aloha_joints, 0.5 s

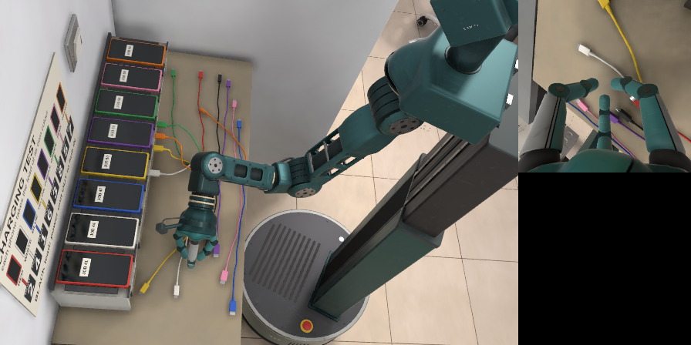R joints -33 15 101 63 -89 120, 342 358 37, -15 42 -90, 29 -85 -44, 23, tips 0 -20 152, 17 10 153, -17 10 153. Torso joints 663. Base. Camera 205 733 1228, 7 -49 -87, -89 -41 17
[-0.569, 0.269, 1.762, 1.097, -1.556, 2.087, 0.16, 0.000, -0.020, 0.152, 0.017, 0.010, 0.153, -0.017, 0.010, 0.153, 0.663, 0.000, 0.000, 0.000]

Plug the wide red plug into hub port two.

[-0.556, 0.247, 1.724, 1.095, -1.537, 2.028, 0.15, 0.000, -0.019, 0.152, 0.017, 0.010, 0.153, -0.018, 0.010, 0.153, 0.663, 0.000, 0.000, 0.000]
